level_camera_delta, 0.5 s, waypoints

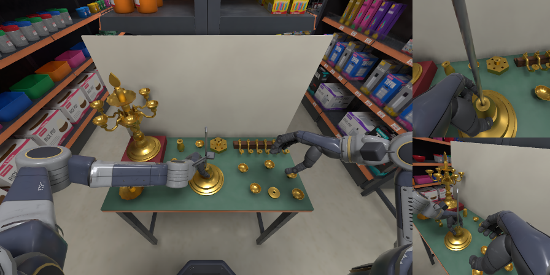R 212 381 269, -53 85 -6, -39 -18 90, 49, tips 15 15 124, 21 79 126, 4 79 125, -12 80 122, -27 82 109. L -3 594 373, 47 88 8, 26 -5 -96, 28, tips 15 -16 124, 14 -75 125, 6 -45 63, -11 -43 56, -22 -42 51. Base. Head 0 47. Camera 672, 0 73 68, 100 0 0

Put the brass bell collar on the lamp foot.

R499500500500500500501t500500500i500501500m500500500r500500500l500500500 L499515501500500500484t502468491i505531491m500500500r500500500l500500500 B500500500
